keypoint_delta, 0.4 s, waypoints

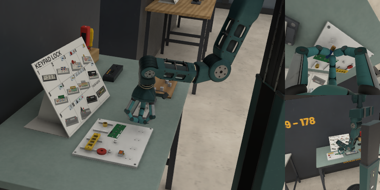R 46 699 1315, -11 97 -21, -14 -22 -97, 10, tips 0 -17 137, 10 6 135, -10 6 135. Base. Camera 744, 4 40 91, 100 -9 0

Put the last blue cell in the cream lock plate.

R529502521459492500442493529t500507495i498497498m502497498
